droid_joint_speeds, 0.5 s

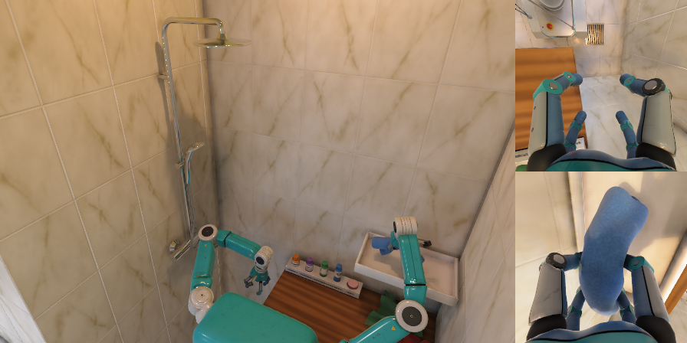R joints 126 73 -72 65 -85 101 66, 541 -389 447, 54 0 -84, -60 69 -39, 39, tips 0 -31 123, 23 0 123, 0 22 123, -24 0 123. L joints 100 54 -70 126 -73 100 -132, 338 170 119, 1 21 -98, -70 70 14, 72, tips 0 43 123, 43 0 123, 0 -43 123, -42 0 123. Torso joints 329. Base. Camera -615 -357 1357, 77 42 -49, 47 -88 0

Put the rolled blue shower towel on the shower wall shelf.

[-0.02, -0.06, -0.01, -0.12, -0.02, -0.02, -0.06, 0.69, 0.000, 0.000, 0.000, 0.000, 0.000, 0.000, 0.000, 0.000, 0.000, 0.000, 0.000, 0.000, 0.00, 0.00, 0.00, 0.00, 0.00, 0.00, 0.00, 0.43, 0.000, 0.000, 0.000, 0.000, 0.000, 0.000, 0.000, 0.000, 0.000, 0.000, 0.000, 0.000, 0.000, 0.000, 0.000, 0.000]
